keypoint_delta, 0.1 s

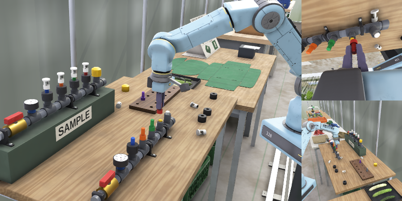R 51 436 1047, 0 100 0, 41 0 91, 11. Base. Camera 571, 2 37 93, 100 -5 0

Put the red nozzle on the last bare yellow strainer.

R498507496502500504498500496 B500500500
